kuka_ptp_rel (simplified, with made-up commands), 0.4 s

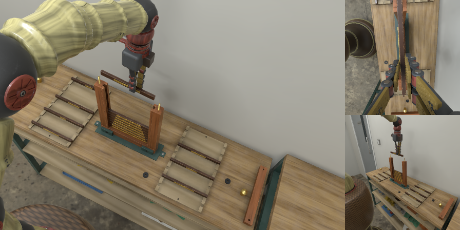R joints 1 4 25 88 4 63 87, 581 6 384, 0 6 -100, 100 1 0, 10. Torso joints 249. Base. Camera 72 -278 1103, 54 15 -83, 42 -90 12

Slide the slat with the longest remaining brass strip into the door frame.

PTP_REL {A1 0.30, A2 0.68, A3 1.66, A4 1.22, A5 0.12, A6 -3.59, A7 -0.52}
GRIP(0.3)
